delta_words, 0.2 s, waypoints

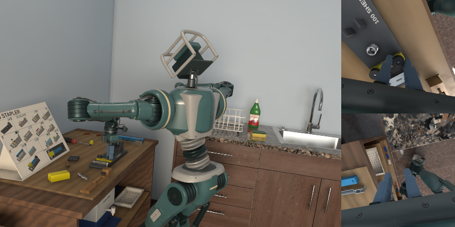R 74 394 1876, 0 100 0, 98 0 -22, 25. L -264 521 1434, 0 100 -1, 53 -1 -85, 23. Base. Camera 577, 2 19 98, 100 -9 0

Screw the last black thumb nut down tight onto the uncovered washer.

R right 0 L right 0 cw 28 close 7 B500500500
